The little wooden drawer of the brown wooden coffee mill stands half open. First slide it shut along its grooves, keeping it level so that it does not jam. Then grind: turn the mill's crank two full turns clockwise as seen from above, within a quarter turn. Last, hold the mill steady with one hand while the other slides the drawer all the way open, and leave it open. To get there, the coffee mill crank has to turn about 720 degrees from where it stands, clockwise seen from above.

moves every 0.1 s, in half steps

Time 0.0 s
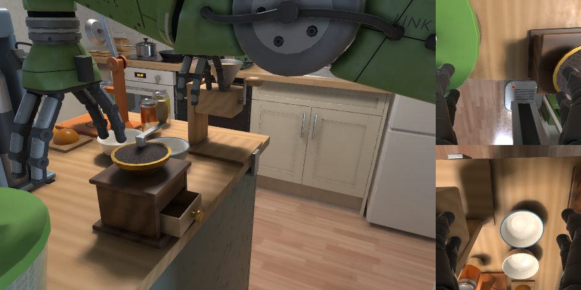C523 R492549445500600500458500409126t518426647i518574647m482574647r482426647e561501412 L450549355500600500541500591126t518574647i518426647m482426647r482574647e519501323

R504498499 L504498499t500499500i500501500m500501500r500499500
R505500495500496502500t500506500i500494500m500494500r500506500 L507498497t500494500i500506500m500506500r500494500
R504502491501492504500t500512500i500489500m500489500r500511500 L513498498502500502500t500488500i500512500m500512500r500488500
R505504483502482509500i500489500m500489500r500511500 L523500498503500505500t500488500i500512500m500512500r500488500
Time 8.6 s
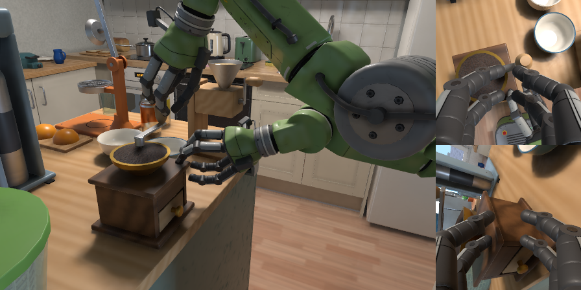C523 R487575399410539518543586528030t518477646i518523646m482523646r482471647e620557382 L476540396464589527560500580008t518512646i518488647m482488647r482512647e546524331

L478484561498510498500
L485508538500508500500
L493528517500506500500
L497538506
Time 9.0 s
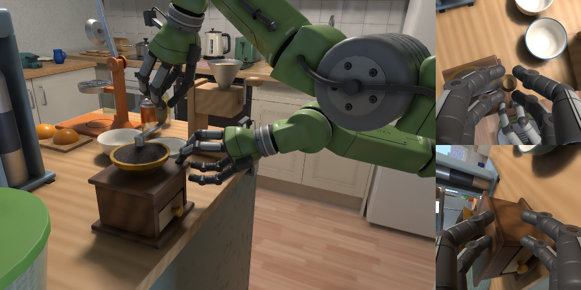C523 R487575399410539518543586528030t518477646i518523646m482523646r482471647e620557382 L473542404467590528564500577008t518512646i518488647m482488647r482512647e542518336

L498538502
L498532500
L498524500
hold
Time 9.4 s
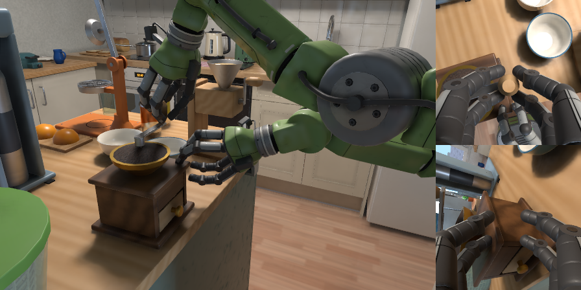C523 R487575399410539518543586528030t518477646i518523646m482523646r482471647e620557382 L473548404466590528564500577008t518512647i518488647m482488647r482512647e543522335

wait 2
L500502500
hold
L504502499
L518500491
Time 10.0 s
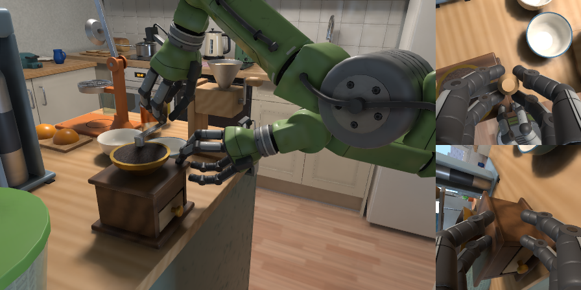C523 R487575399410539517543586528030t518477646i518523646m482523646r482471647e620557382 L474548403466590528564500577008t518512647i518488647m482488647r482512647e544523335

L537500478
L550500463
L552502441i500501499
L542502418t500498500
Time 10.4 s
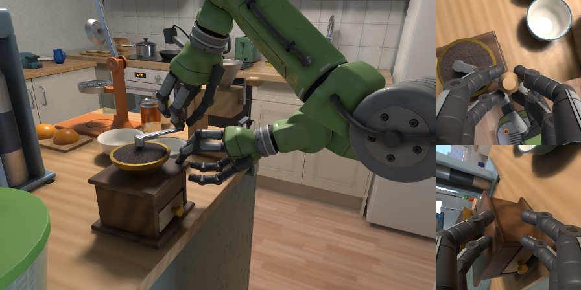C523 R487575399410539517543586528030t518477646i518523646m482523646r482471647e620557382 L484548393466590529564500577010t518513647i518487647m482488647r482512647e551529329

L522500402
L493500395
L464502402t500497499
L437502415
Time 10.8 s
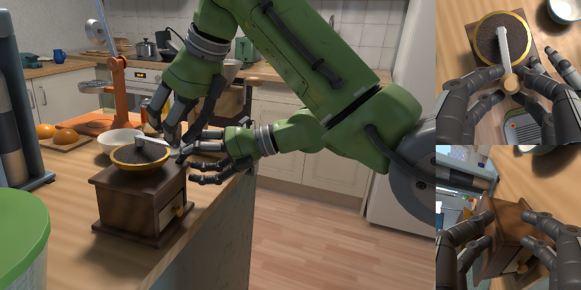C523 R487575399410539518543586528030t518477646i518523646m482523646r482471647e620557382 L482548372466590529564500577010t518514648i518488646m482488647r482512647e555533316

L415502435t500496498
L400502461
L392502490t500496498
L392500520
